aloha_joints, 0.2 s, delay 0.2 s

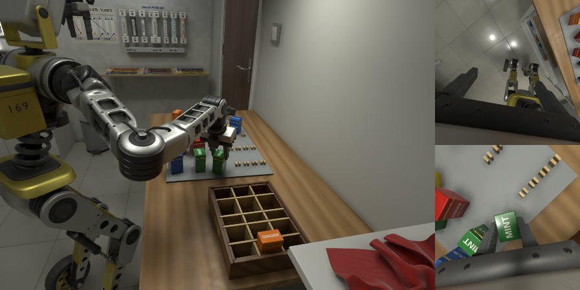R joints 127 113 -126 117 -102 74 -2, 334 -467 80, 34 6 -94, 18 -98 0, 37. L joints -9 139 42 101 144 -100 39, 325 240 411, 0 0 -100, 0 -100 0, 110. Torso joints 374. Base. Camera -294 -850 507, 75 47 -47, 55 -83 4
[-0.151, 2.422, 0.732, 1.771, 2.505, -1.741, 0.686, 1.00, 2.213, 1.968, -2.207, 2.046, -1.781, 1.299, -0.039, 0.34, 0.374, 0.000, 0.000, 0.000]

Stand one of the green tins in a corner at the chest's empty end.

[-0.151, 2.421, 0.732, 1.771, 2.504, -1.741, 0.686, 1.00, 2.236, 1.944, -2.054, 2.062, -1.699, 1.455, -0.024, 0.00, 0.374, 0.000, 0.000, 0.000]
